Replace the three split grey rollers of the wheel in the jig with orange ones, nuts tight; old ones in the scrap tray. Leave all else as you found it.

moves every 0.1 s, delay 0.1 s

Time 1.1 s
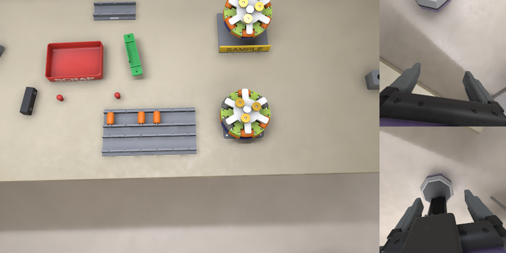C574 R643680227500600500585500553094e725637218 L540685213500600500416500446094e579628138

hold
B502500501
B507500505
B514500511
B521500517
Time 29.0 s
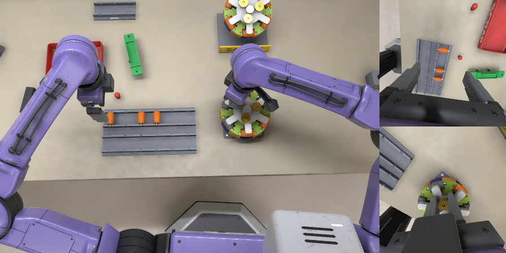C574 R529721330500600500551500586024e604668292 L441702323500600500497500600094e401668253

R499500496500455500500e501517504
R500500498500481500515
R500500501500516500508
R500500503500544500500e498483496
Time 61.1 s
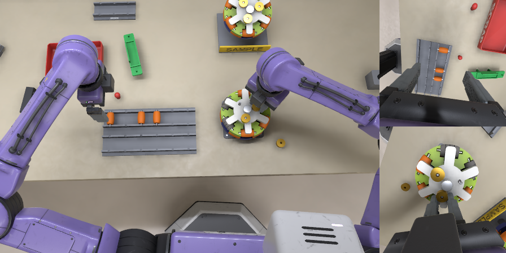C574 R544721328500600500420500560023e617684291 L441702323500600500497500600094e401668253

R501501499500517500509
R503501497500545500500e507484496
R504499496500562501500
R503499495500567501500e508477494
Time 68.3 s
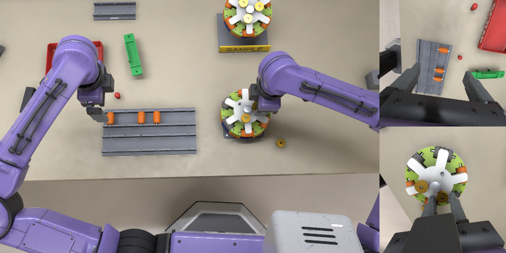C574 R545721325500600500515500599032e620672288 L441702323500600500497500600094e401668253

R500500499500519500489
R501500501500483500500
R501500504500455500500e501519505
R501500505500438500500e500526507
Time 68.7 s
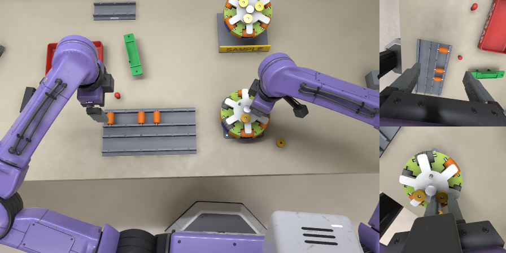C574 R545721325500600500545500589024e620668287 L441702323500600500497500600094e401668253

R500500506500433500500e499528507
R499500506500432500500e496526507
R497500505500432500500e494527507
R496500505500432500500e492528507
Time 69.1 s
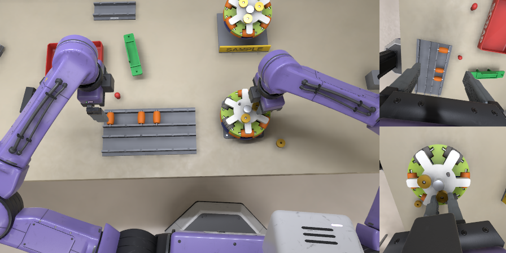C574 R545721326500600500469500595024e619677290 L441702323500600500497500600094e401668253

R496500503500435500500e491524506
R497500502500455501500e494518504
R499500501500481501515
R501500499500517501508
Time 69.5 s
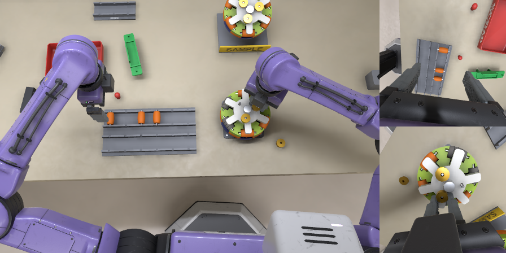C574 R544721328500600500411500545024e617686292 L441702323500600500497500600094e401667253

R503500497500545500500e507484496
R503499496500562500500
R503499495500567500500e506474494
R502499495500568500500e506473493
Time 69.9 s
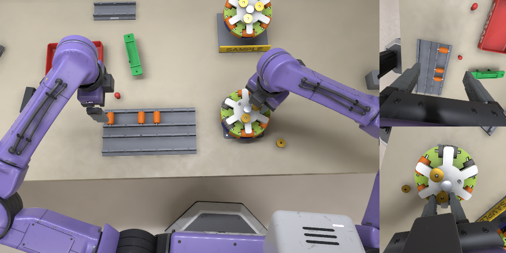C574 R545721327500600500445500583032e619679290 L441702323500600500497500600094e401668253

R502500494500568500500e504475493
R500500495500568500500e502474493
R500500495500564500500e501476493
R499499496500545500500
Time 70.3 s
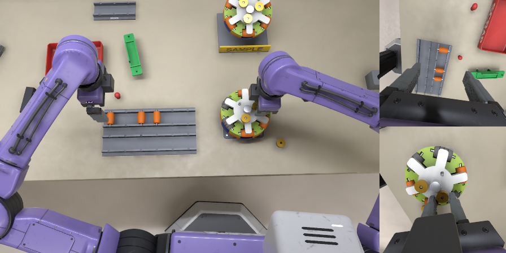C574 R545721325500600500515500599032e620672288 L441702323500600500497500600094e401668253

R500499498500519500489
R500499501500483500500
R501500504499455500500e501519505
R501500505500438500500e500526507
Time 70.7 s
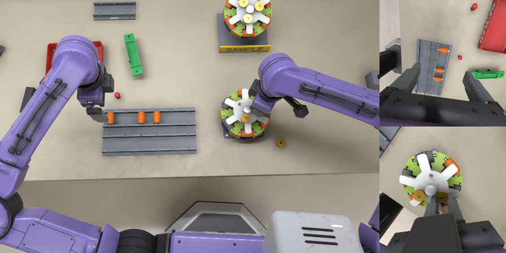C574 R545721324500600500545500589024e620668287 L441702323500600500497500600094e401668253

R500500506500433500500e499528507
R499500506500432500500e496526507
R497500505500432500500e494527507
R496500505500432500500e494528506
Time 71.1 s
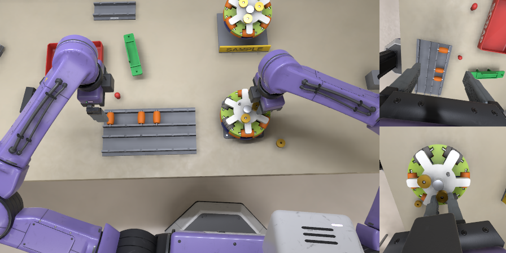C574 R545721327500600500460500592024e619679290 L441702323500600500497500600094e401668253

R496500504500435501500e491524506
R497500502500455501500e493517504
R499500501500481500515
R501500499501517500508
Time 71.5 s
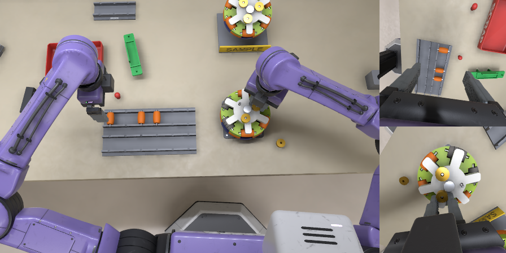C574 R544721328500600499412501548024e617685292 L441702323500600500497500600094e401668253

R503500497501544500500e507483496
R503500496501562500500
R503500495500567500500e507476494
R503500495500568501500e505476494
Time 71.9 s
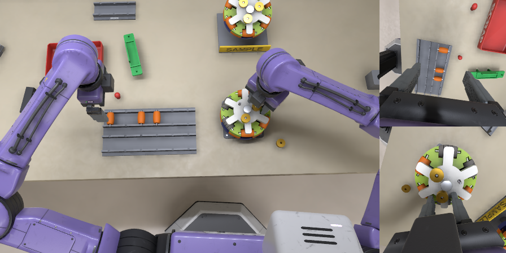C574 R544721327500600500436500577039e618681291 L441702323500600500497500600094e401668253

R502500494500568501500e505477493
R500499494500568500500e502474493
R499499495500564500500e500474493
R499499496500545500500e499482495
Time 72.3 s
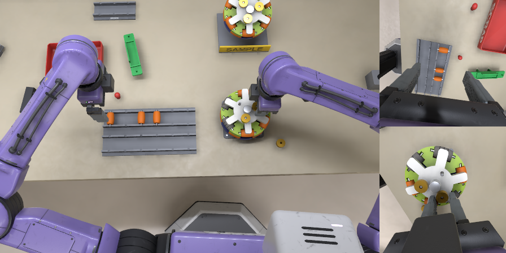C574 R545721325500600500515500599032e620672288 L441702323500600500497500600094e401668253

hold
hold
hold
hold
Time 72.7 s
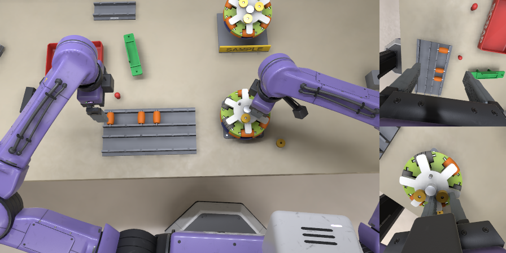C574 R545721324500600500552499585032e620668287 L441702323500600500497500600094e401668253

R500500502500477500489
R501500504500454500500e501518505
R501500506499437500500e501527507
R500500506500432500500e498528508
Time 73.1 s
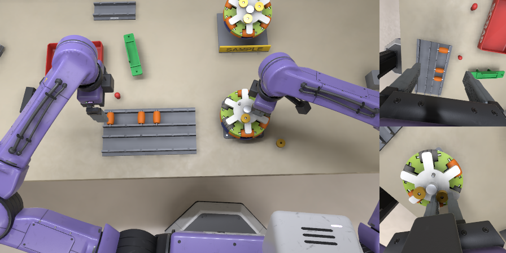C574 R545721325500600500531500595024e620670287 L441702323500600500497500600094e401668253

R499500506500431500500e497528507
R497500505500432500500e494527507
R496500504500432500500e493525506
R496500503500436500500e493524505
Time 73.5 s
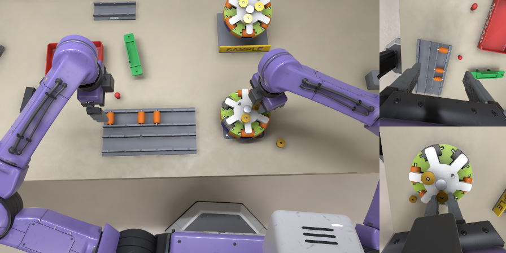C574 R545721327500600500450500587024e619680290 L441702323500600500497500600094e401668253

R497500502500455500500
R498500501500481500508
R501500499500517501500
R503500497500544501500e507484496
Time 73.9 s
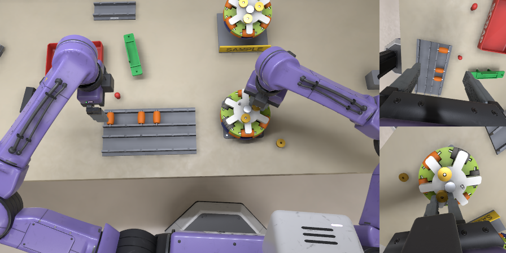C574 R544721328501600500410501544032e617686292 L441702323500600500497500600094e401668253

R504500496501562500500
R503500495500567500500e507476494
R502500495500568500500e504474494
R501500494500568500500e504476493
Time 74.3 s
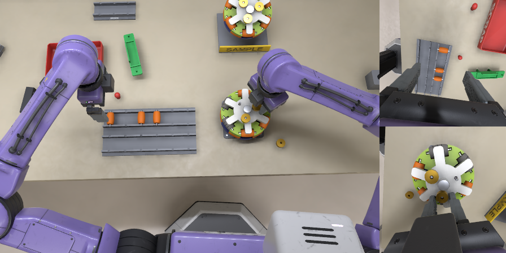C574 R545721327500600500454500589032e619678290 L441702323500600500497500600094e401668253

R500499495500568500500e502474493
R500499495500564500500e500475493
R499499496500545501500e500483495
R500500498500519500489
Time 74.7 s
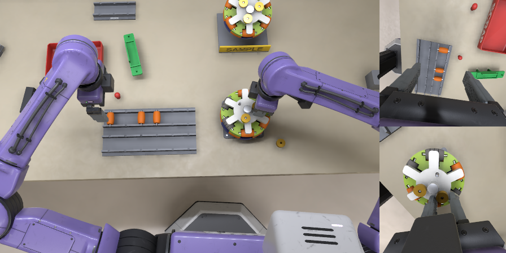C574 R545721325500600500534499594032e620670288 L441702323500600500497500600094e401668253

R501500501499484500500
R502500504499455500500e501518505
R501500505500438500500e500525507
R500500506500433500500e499528507
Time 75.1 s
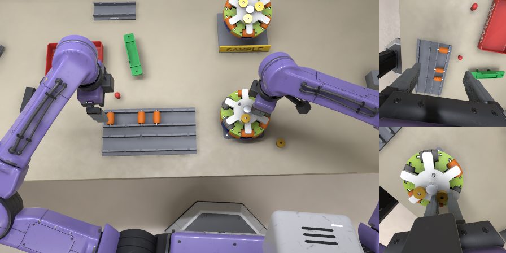C574 R545721325500600500531500595024e620670288 L441702323500600500497500600094e401668253

R499500506500432500500e496527507
R497500506500432500500e494527507
R496500505501432501500e494525506
R496500504500435501500e492526506
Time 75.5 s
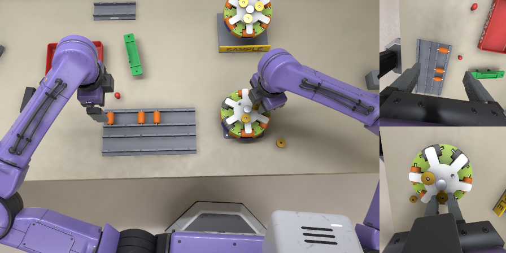C574 R545721327501600499450501587024e619679290 L441702323500600500497500600094e401668253

R497500502500455501500
R499500501500481500515
R501500499501517500508
R503500497501544500500e506482496
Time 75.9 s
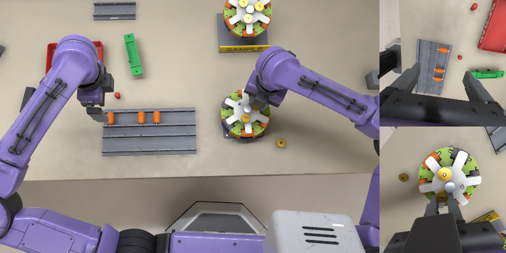C574 R544721328500600499410500544035e617686292 L441702323500600500497500600094e401668253

R503499496501562500500e508476494
R503499495500567500500e506475494
R502499495500568501500e507476493
R502500494500568501500e504474493
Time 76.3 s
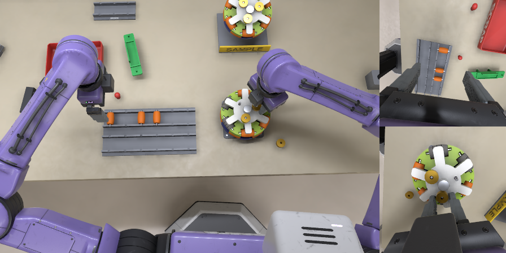C574 R545721327500600501454500589032e619679290 L441702323500600500497500600094e401668253

R501500494500568501500e502474493
R500500495499564500500e500475493
R499499496499545500500e499482495
R499500498499519500489e499493498
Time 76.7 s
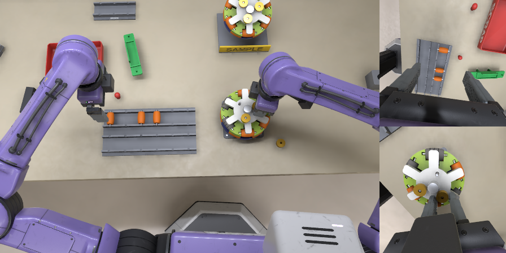C574 R545721325500600500542500591032e620668287 L441702323500600500497500600094e401668253

R500500501500483500500
R501500504500455500500e501518505
R501500505500438500500e500525507
R500500506500433500500e500529507
